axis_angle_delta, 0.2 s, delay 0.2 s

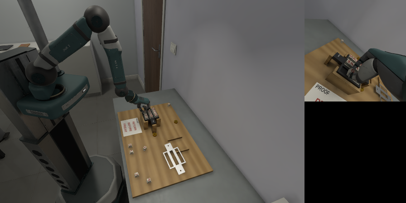R 460 240 125, 7 6 -100, 88 46 9, 5, tips 15 32 124, 15 61 126, 6 44 71. Base. Camera 667 -475 773, -17 77 -61, 98 22 1

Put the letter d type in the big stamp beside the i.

position: 0.2 -0.4 -0.9; rotation: 0.32 -0.93 -0.19 1.6; gripper: 0.2; thumb: 0.0 0.2 -0.1; index: 0.0 -0.2 0.0; middle: 0.0 0.0 0.0
base: 0.0 0.0 0.0
